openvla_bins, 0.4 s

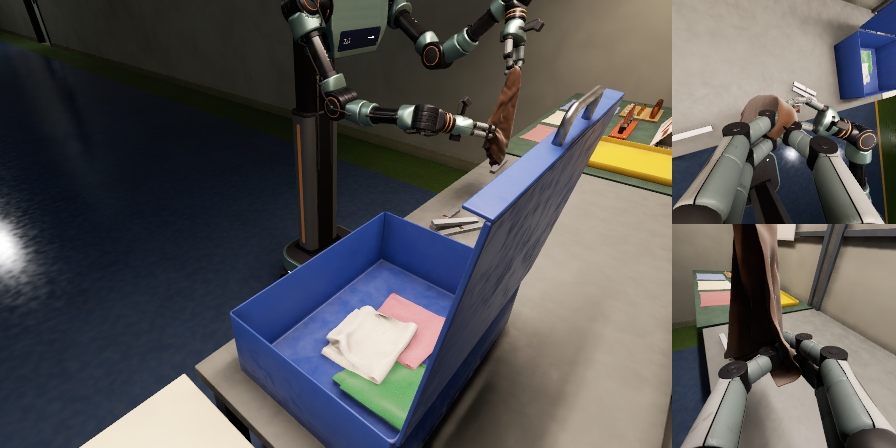R 475 -285 1216, 94 8 34, 29 36 -89, 0, tips 0 -2 144, 12 2 146, -12 2 147. L 533 -465 1198, -9 100 -1, -75 -7 -66, 0, tips 0 -10 140, 12 1 144, -12 4 143. Base. Camera 1458, 0 -84 -54

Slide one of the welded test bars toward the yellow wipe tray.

116 124 113 112 111 139 0 128 128 128 128 128 128 128 128 128 131 130 135 122 175 132 0 128 128 128 128 128 128 128 128 128 128 128 128
